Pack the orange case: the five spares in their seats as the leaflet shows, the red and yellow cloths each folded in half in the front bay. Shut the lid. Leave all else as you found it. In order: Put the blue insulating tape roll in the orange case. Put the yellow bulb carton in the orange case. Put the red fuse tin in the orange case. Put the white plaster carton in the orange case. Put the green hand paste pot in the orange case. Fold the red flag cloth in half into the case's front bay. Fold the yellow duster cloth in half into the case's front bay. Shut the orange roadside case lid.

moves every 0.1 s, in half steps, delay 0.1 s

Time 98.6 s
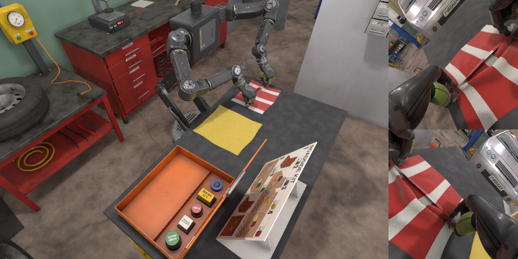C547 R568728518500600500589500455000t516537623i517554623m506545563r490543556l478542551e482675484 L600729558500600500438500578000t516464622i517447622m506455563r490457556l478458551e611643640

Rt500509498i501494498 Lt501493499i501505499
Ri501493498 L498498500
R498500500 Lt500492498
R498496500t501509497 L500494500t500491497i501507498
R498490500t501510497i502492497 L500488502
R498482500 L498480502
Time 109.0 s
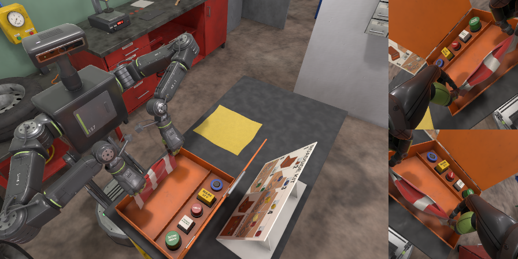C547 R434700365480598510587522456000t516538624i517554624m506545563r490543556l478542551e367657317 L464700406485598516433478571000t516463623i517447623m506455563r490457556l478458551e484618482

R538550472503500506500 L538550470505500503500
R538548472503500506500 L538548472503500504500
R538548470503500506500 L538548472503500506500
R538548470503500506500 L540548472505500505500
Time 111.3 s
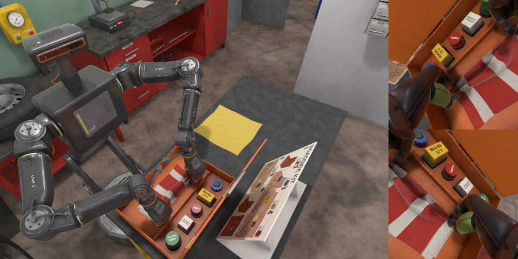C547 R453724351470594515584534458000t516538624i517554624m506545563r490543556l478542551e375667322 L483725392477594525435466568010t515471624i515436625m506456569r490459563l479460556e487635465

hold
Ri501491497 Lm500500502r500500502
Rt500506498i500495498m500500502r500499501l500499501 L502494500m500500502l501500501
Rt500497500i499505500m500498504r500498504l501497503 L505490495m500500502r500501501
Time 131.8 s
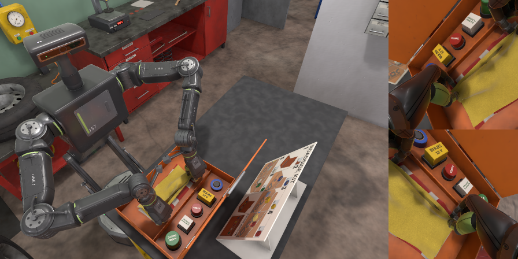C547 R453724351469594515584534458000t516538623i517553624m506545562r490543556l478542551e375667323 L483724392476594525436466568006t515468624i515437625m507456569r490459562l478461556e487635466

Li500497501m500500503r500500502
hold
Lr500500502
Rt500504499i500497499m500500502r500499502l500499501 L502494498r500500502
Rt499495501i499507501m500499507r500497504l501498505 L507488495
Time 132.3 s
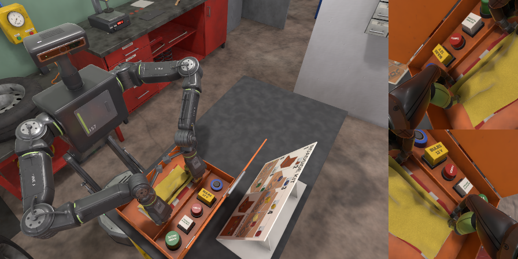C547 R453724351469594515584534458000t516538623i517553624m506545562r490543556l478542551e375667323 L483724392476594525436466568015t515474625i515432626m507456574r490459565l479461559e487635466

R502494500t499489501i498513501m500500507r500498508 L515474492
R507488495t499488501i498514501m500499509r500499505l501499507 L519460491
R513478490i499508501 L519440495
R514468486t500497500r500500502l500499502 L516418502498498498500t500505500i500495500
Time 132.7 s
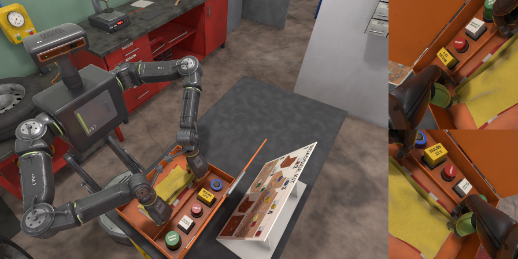C547 R454723351469594515584534458010t515529624i515565625m507544570r490541563l479539556e376667323 L486719391476594525436466568014t515474625i515432626m507456574r490460566l479461559e487634466

R508450487r500500502l500500501 L514402502495498495500t500517500i500484500e491452520
R500430486500500498500r500500502 L512392496495498491500e486446516
R483416484497500494500r500500502 L510390486492494487500e483446511
R467410483497500492500 L509390478488492486500e483452507
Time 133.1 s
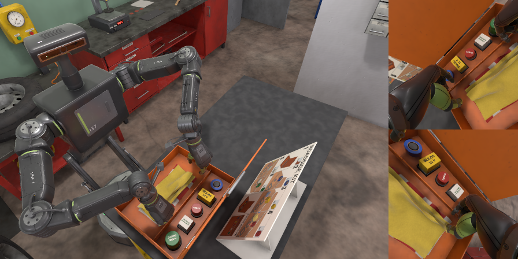C547 R456713348469594515584534458014t515526624i515568626m507543574r490541565l478539559e377662322 L490699390480596522433470568034t515487625i515419626m507456574r490460566l479461559e485624470

R451414483494500489500 L508388474487494484500e480452503
R437426481492500485500 L511390476487494482500e478454499
R420446480491500483500 L511390476487494482500e477456497
R412466477491500483500 L509392476487492484500e477460493
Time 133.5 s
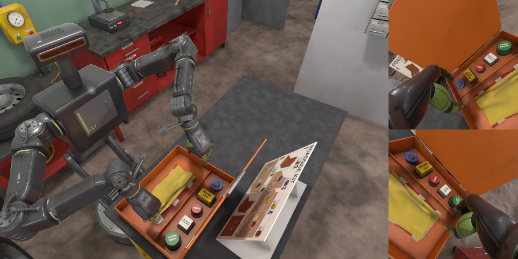C547 R446695343478597510587525456015t515526624i515568626m507543574r490540566l479539559e365655318 L493676384490599512427485567039t515491625i515416626m507456574r490460566l479461559e481613472

R403482476491500483500 L508390474487492484500e474460490
R399494475491500483500 L510392474487494482500e474462488
R403498476492500485500 L511392476487494482500e472464488
R412498479494500487500 L511392478487492484500e471466484
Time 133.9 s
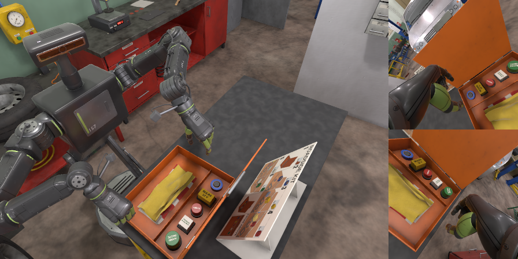C547 R427691337491600504589510455015t515526624i515568626m507543574r490540566l479539559e339653316 L496653378503600502423501564039t515491625i515416626m507456574r490460566l479461559e475605470

R435498483494500489500 L513394476485492484500e471470480
R458498492 L514400472485494482500e470474476
R482498499500498498500 L522422460487494482500e474484461
R496498501 L530446443487492482500e476494445
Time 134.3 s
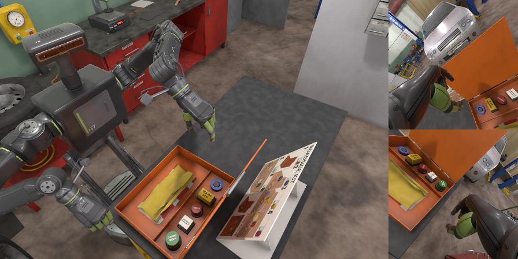C547 R412691333500600500589500455015t515526624i515568626m507543574r490540566l479539559e318652320 L499630372515599492421517558039t515491625i515416626m507456574r490460566l479461559e469598467

R500498500500500500500 L539474423485492484500e479510428
L545494410485494482500e479524414
L547506408485494482500
L545510408485494482500
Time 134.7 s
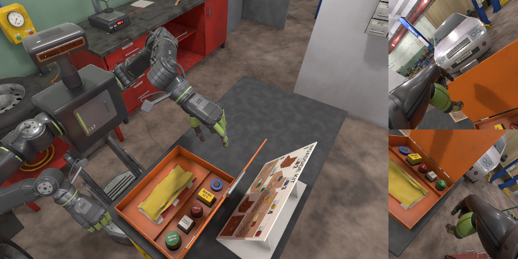C547 R412691333500600500590500456015t515526624i515568626m507543574r490540566l479539559e316652321 L507623356528595485421532552039t515491625i515416626m507456574r490460566l479461559e464599451

L544520413485492482500e477568400
R501498504 L539526421487494482500e473582403
L530528443490496487500e472574423
L519522467493496491500e474554445
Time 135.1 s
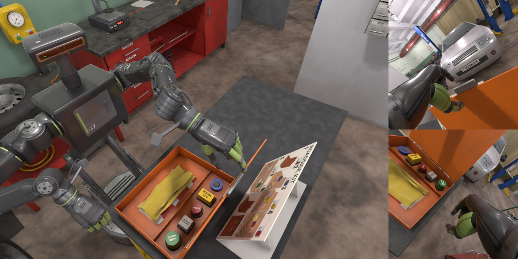C547 R412691333500600500590500455015t515526624i515568626m507543574r490540566l479539559e316651321 L517627336540589478423546545039t515491625i515416626m507456574r490460566l479461559e458613431

L510510486e483530470
Le492514487
L501500506
hold
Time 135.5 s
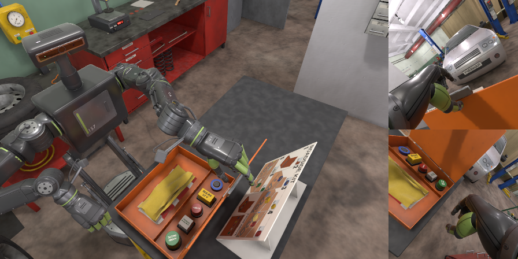C547 R412691333500600500590500456015t515526624i515568626m507543574r490540566l479539559e316651321 L520630331544587476424550542039t515491625i515416626m507456574r490460566l479461559e455620424

Lt500493500i500504500
L499504504t500497500i500500499
L495512507t500492499i500506499m500500499r500500499l500499499
L493524509t500496500i500505500m500500501r499500500l500499500
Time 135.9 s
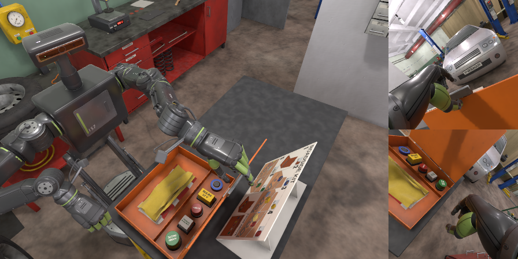C547 R412691333500600500590500456015t515526624i515568626m507543574r490540566l479539559e316652321 L520630331544587476424550542034t515487625i515419626m507456574r490460566l479461559e456620424

L493530509l500500501e527514518
L493530509t500497500i500505500r500500501e526520514
L493524507t500496500i500505500e518516509
L495512505t500496500i500505500e507510503
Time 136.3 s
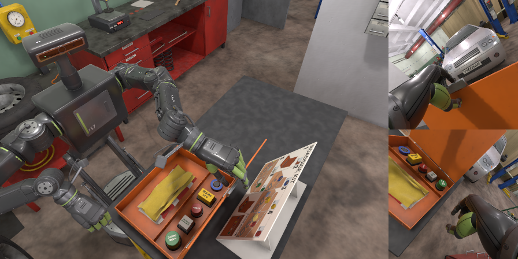C547 R412691333500600500590500456015t515526624i515568626m507543574r490540566l479539559e316652321 L519637332544587476424550542027t515483624i515424625m507456575r490460566l478461560e462622428

L497504505t500496500i500505500e502510500
Lt500496500i500504500
Lt500496500
Lt500496499i500504499m500500499r500500499l501500499
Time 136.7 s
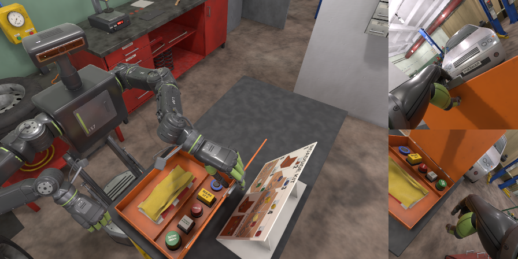C547 R412691333500600500590500456015t515526624i515568626m507543574r490540566l479539559e316652321 L518638332544586475424550542019t515478624i515430625m507456575r490460566l478461560e463623429

Lt501491498i501510498m500500497r500500497l501500498
Lt501487497i502514497l501500497
Lt500490498i501511497m500500497r500500497 B499500500
Lt499505501i499495501m499500502r500500502l500500502 B498500500
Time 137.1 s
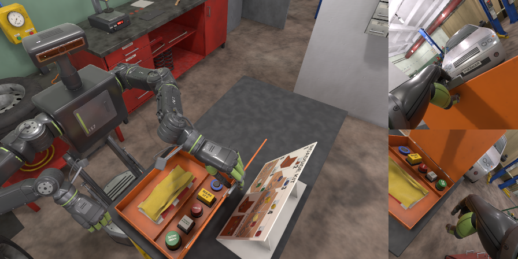C547 R412691333500600500590500456015t515526624i515568626m507543574r490540566l479539559e316652321 L518638332544587476424550542008t516470623i516437624m507456572r490460564l479461558e463623429

Lt499507502i498493502r500500502l500500502 B496500500
Lt499508502i498493502m499500503 B494500500
Lt500503501m500500503r500500501 B493500500
Lm500501502 B492500500
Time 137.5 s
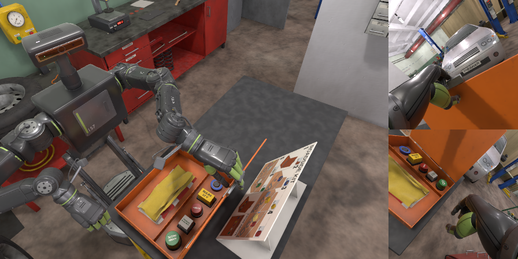C547 R411691334500600500590500456015t515526624i515568626m507543574r490540566l479539559e315652322 L517639333544587476424550542018t515475625i515429626m506456574r490460565l479461559e462623430

Lt500498499i500503499 B491500500
B490500500
Lt500499500i500505499 B489500500
Li500506499m500500499 B489500500
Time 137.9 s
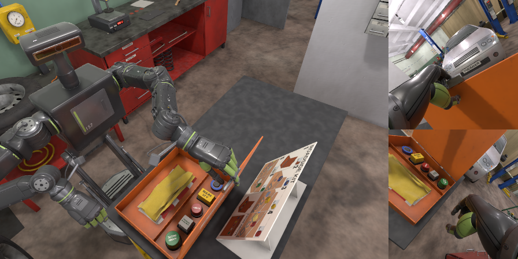C547 R407691336500600500590500455015t515526624i515568626m507543574r490540566l479539559e312652324 L514638335544586476424550542018t515475624i514427626m506456576r490460566l479461559e459623432

B490500500
Li501507499m500501499 B491500500
Li501508499 B491500500
Li501508499 B492500500
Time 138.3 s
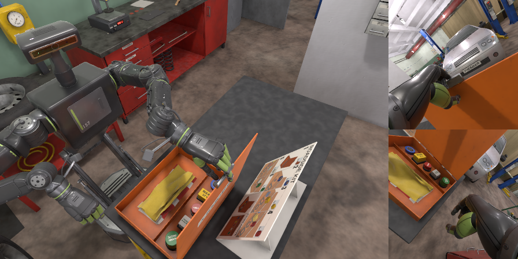C547 R404691339500600500590500455015t515526624i515568626m507543574r490540566l479539559e309652327 L510637338544586475425551542017t515475625i515428626m506456575r490460566l479461559e455623435

Li500508499m500501499 B493500500
Li500508499 B494500500
B496500500
Li501508499 B498500500
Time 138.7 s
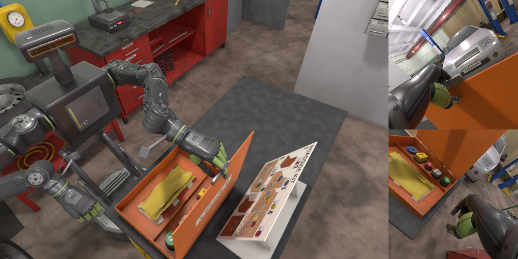C547 R401691341500600500590500456015t515526624i515568626m507543574r490540566l479539559e306652328 L508637340545586475425551542016t515475625i515430625m506457574r490460566l479461559e452623436

B497500500
Li501508499m500500501 B488500500
B473501500
B458501500
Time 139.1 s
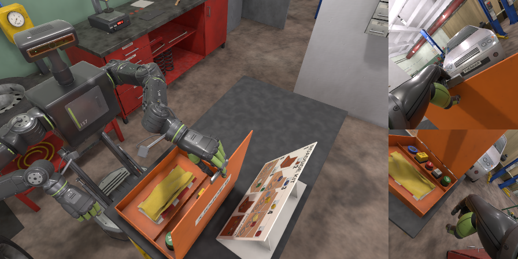C547 R400692341500600500590501456015t515526624i515568626m507543574r490540566l479539559e304652330 L507636340545586475425551542016t515475625i515431625m506457573r490460566l479461559e450622438

B451501500
B452500500
Li501508499m500500502 B462500500
Li500504499 B477500500
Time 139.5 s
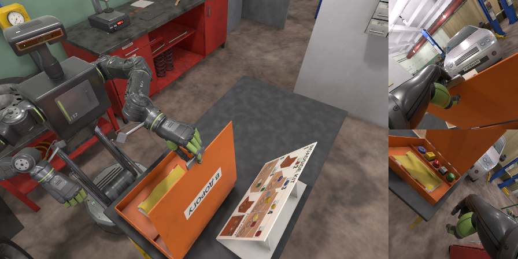C547 R383690355500600499590499456015t515526624i515568626m507543574r490540566l479539559e288652342 L489637354545586475425551542013t515475625i515435625m506457573r490460566l479461559e436623450

Li499496501m500499502
Li499494501
Li500494501
Lt501495499i500497500
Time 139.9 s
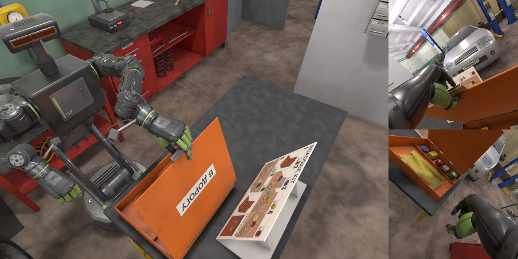C547 R380691357500600500590500456015t515526624i515568626m507543574r490540566l479539559e285652345 L485638356544587476424550542018t514479625i515435625m506456575r490460566l479461559e431624452

Lt502493499
Lt502492499m500501500
Lt502491498
hold
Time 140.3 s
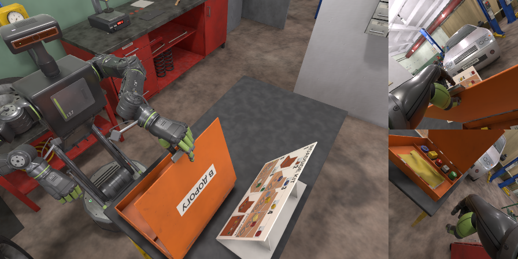C547 R380691357500600500590500456015t515526624i515568626m507543574r490540566l479539559e284652345 L486639356543587476424550542020t514479625i515432625m506456575r490460566l479461559e431623453

Lt502490498
Lt502489498m500501499
L495500509500500500500t501496499i500505500
L482502517t501497500e519502519
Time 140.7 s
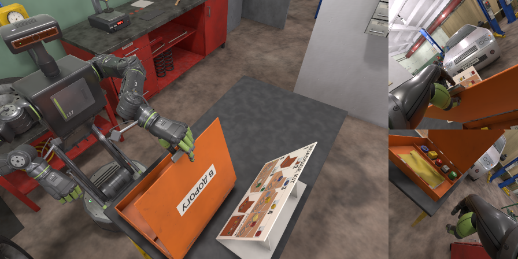C547 R380691357500600500590500456015t515526624i515568626m507543574r490540566l479539559e284652345 L486639356543587476424550542020t514479625i515432625m506456575r490460566l479461559e431623453

L466504529498500498500t501498500i500505500e534502537
L446510546495500497500t501497500i500501500
L428518559497500494500t501491498i501505498m500500499r500500499l500500499
L421528564497500494500t501485497i501511496m500500497r500500497l500500498
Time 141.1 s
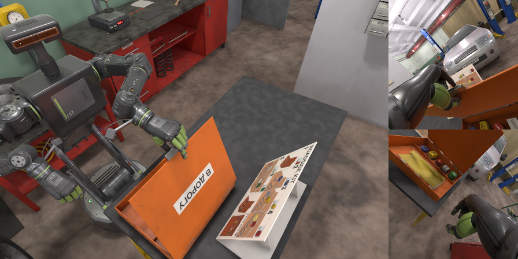C547 R380691357500600500590500456015t515526624i515568626m507543574r490540566l479539559e284652345 L479641361544586475425551542017t515479625i515437625m506457574r490460566l479461559e438623461

L420542562497500496500t501486497i501509497l501500497e527498543
L428554557497500496500t501486497i501509497m500500497r500500497e521504531
L431564555497498494500t501493498i501502499m500500497r500500497l501499497e515510520
L437572552497498494500t501492498i501503499m500500497r500500497
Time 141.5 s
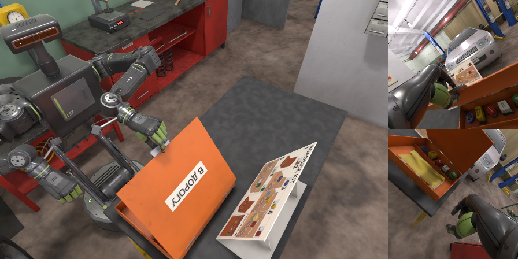C547 R380691357500600500590500456015t515526624i515568626m507543574r490540566l479539559e284652345 L463650373548584473427555541001t515468623i517448622m507457571r490460563l479461557e444623471

L443576549497500494500t500499500i499496502m500500497r500500497l500500498
L448580544497500494500t500496500i499499502m500500497r500500497l500500498
L451588540t500497499i500500501m500500499r500500499l500500499e504538485
L457592537497498494500t500498499i501502498m500500501r500500501l500500501e501542480
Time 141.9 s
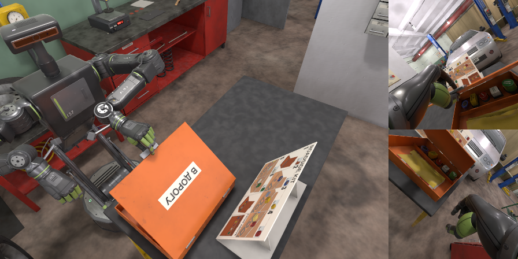C547 R380691357500600500590500456015t515526624i515568626m507543574r490540566l479539559e284652345 L450667383551581471430559539003t515470624i517446623m507456567r491460559l479461554e447629472

L462594532497498492500t500500499i500500498m500500502e496548472
L468598527497500494500i500499499e496558474
L473596522497500494500r500500501e494562475
L479590519497498494500t500499500i500497501e490560473
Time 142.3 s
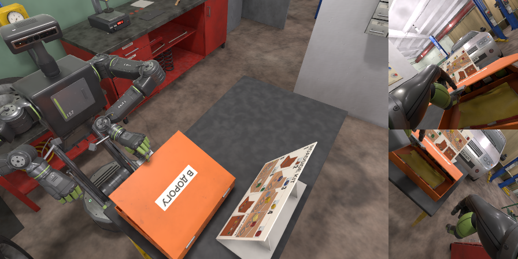C547 R380691357500600500590500456015t515526624i515568626m507543574r490540566l479539559e284652345 L442688389554578470432562538006t515473623i517447621m507456568r491460560l479460554e447640467

Re498498500 L484576515497498494500t501500500i500495501e489552477
L489564510497500496500e489544483
L493552507t500502500i499491502m500500502r500500501l500500502e493540491
L497540505498500498500t500501500i498489502m500501503r500500502l500500503
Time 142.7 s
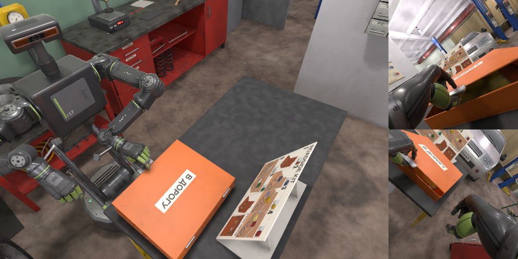C547 R380691357500600500590500456015t515526624i515568626m507543574r490540566l479539559e284652345 L439706392558575468434566537012t515477624i517443622m507456569r491460561l479461555e445652462

L498532502t500501500i498489502m500501503r499499503e498536502
L500524502i499493501m500500502r499499503l500500502e499532504
L500518502t501498500i500496501m500500502r500500502l500500502e499530506
L501514504i500498501r500500502e501524508
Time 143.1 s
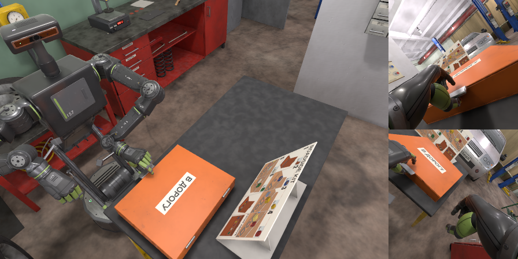C547 R380691357500600500590500456015t515526624i515568626m507543574r490540566l479539559e284651345 L438714392558574467435567536022t515481624i515431625m507457572r490459564l478461558e444659462

L501508504t500499500m499499502e501518506
L498502502r500500501
hold
Li500500499
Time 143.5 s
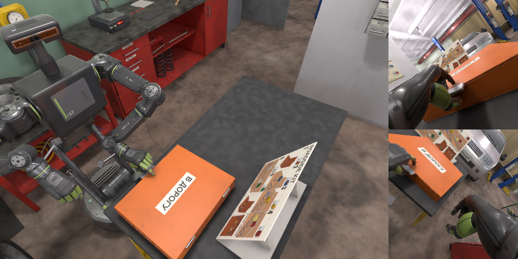C547 R380691357500600500590500456015t515526624i515568626m507543574r490540566l479539559e284652345 L439716392558575468435567536021t515479624i516429626m506456574r490460566l478461559e444663463

hold
L497498505t500510500i499489500
L489498510t500512500i499487500e498512502
L480498517e499524508
L472494526i500496500e497526507
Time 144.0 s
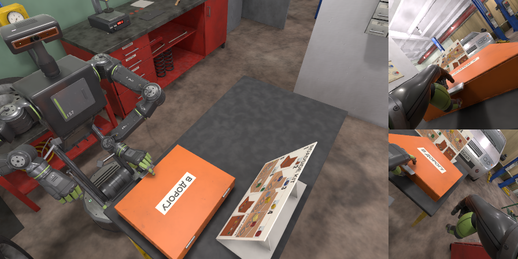C547 R380691357500600500590500456015t515526624i515568626m507543574r490540566l479539559e284652345 L437716392558575468435567536033t515486624i515420625m506456574r490460566l478461559e444664463

L468484527t500508500i500493500
L473470522t500508500i500492500
L478462513e494446473
L487448510e488396457
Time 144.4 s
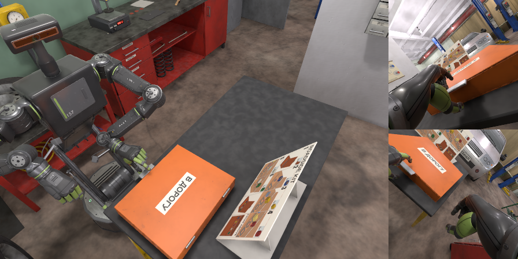C547 R380691357500600500590500456015t515526624i515568626m507543574r490540566l479539559e284651345 L431713397558575467435567536047t515495624i515411625m506456574r490460566l478461559e444667464

Re500500500 L493428509e487386470
L497428509e492412489
L499446506e496446499
L499468504
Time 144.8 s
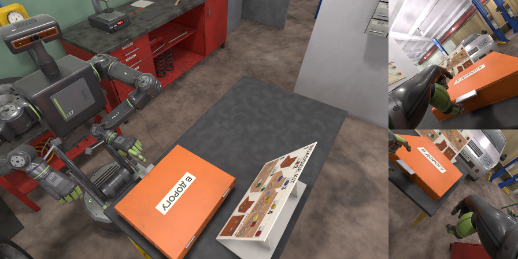C547 R380691357500600500590500455015t515526624i515568626m507543574r490540566l479539559e284651345 L429700399558574467435567536051t515498624i515408625m506456574r490460566l478461559e442646459

hold
L500496502500500498500
hold
hold
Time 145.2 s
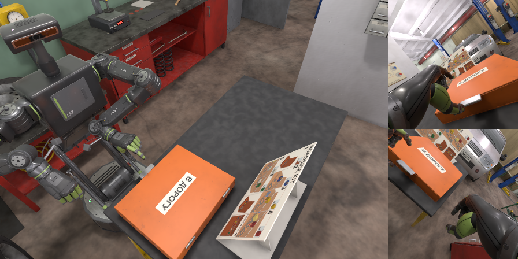C547 R380691357500600500590500456015t515526624i515568626m507543574r490540566l479539559e284651345 L429696399558574467435567536051t515498624i515408625m506456574r490460566l478461559e442643459

hold
hold
L501498504
hold
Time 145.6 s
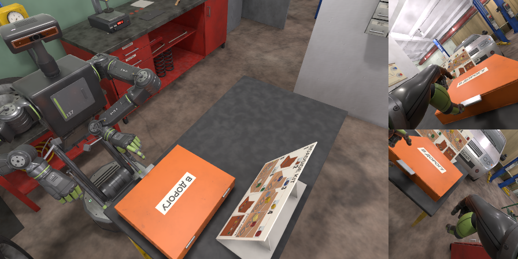C547 R380691357500600500590500456015t515526624i515568626m507543574r490540566l479539559e284651345 L429696399559574467435567536051t515498624i515408625m506456574r490460566l478461559e442643459

hold
hold
hold
hold
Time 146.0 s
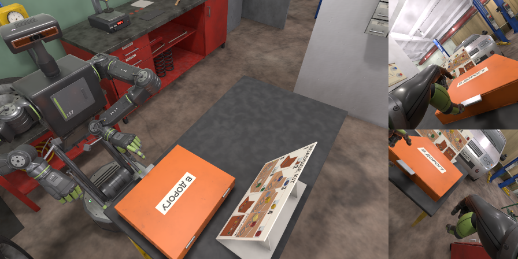C547 R380691357500600500590500456015t515526624i515568626m507543574r490540566l479539559e284651345 L429696399559574467435567536051t515498624i515408625m506456574r490460566l478461559e442643459

done
